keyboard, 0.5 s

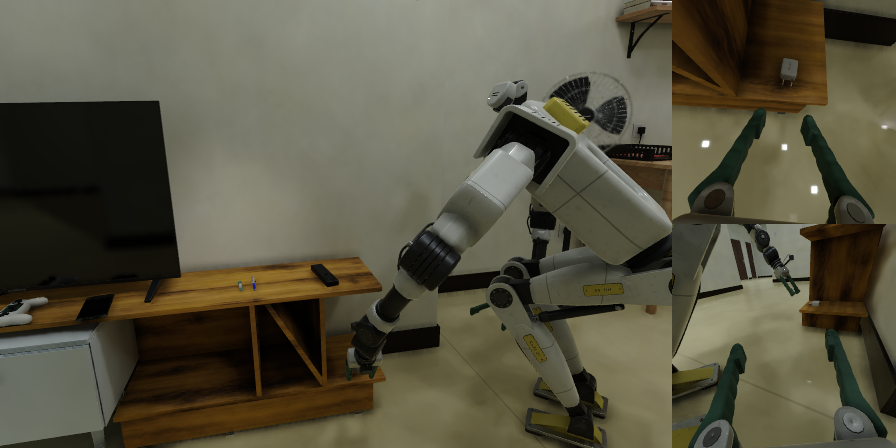R 581 765 1464, -79 12 -60, -62 -8 78, 124. L 58 786 1152, -7 80 60, 99 0 11, 56. Camera 988, -1 24 97, 100 3 0

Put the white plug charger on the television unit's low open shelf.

esc
